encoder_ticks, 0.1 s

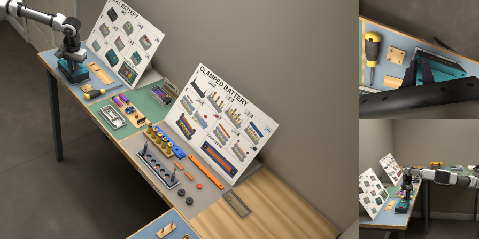R joints -41 108 97 93 -108 -82 -82, 782 -47 73, 0 0 -100, -55 83 0, 13. Torso joints 567. Base. Camera 144 -1223 1111, 56 46 -69, 74 -65 17
1578,3277,3155,3103,824,1113,1110,13,567,0,0,2048

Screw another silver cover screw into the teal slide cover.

1575,3280,3155,3105,821,1118,826,13,565,0,0,2048
